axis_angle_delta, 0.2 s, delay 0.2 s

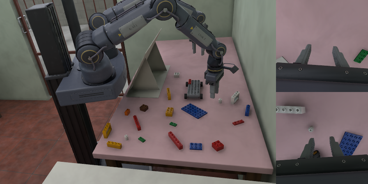R 593 -181 809, 0 0 -100, -61 -79 0, 38. L 642 283 836, 0 0 -100, 63 -78 0, 54. Base. Camera 268 -1120 1417, -3 86 -50, 99 -4 -14

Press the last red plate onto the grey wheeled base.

right position: 3.7 -11.1 -0.9; rotation: 0.00 0.00 1.00 36.2
left position: 0.0 0.0 0.0
base: 0.0 0.0 0.0
